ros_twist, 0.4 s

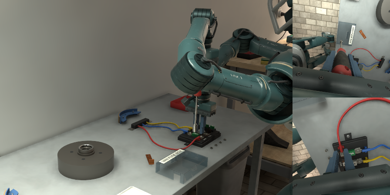R 379 52 66, 0 0 -100, 100 -3 0, 16. L 291 244 311, 0 0 -100, 99 -12 0, 34. Base. Camera -286 1294 652, 57 -76 -31, -80 -60 2

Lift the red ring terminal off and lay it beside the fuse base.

right_twist: {linear: {x: 0.001, y: -0.001, z: -0.010}, angular: {x: 0.00, y: 0.01, z: 0.00}}
right_gripper: {position: 0.016}
left_twist: {linear: {x: 0.000, y: 0.000, z: 0.000}, angular: {x: 0.00, y: 0.00, z: 0.00}}
left_gripper: {position: 0.000}
cmd_vel: {linear: {x: 0.000, y: 0.000}, angular: {z: 0.000}}
